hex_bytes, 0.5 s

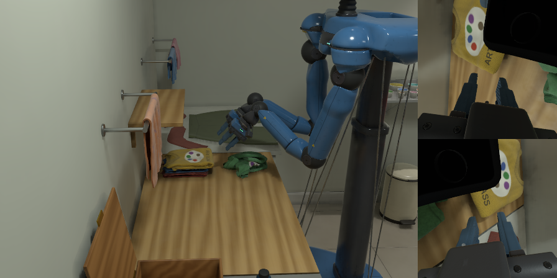R 60 752 1875, -67 74 -7, -74 -67 -2, 32. L 64 751 1760, -67 74 3, 74 67 3, 32. Base. Camera 901, 0 38 92, 100 1 0

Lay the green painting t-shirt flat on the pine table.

7EC79C7F78CE7FD80976B7587FC7C18287E77F3413800800800
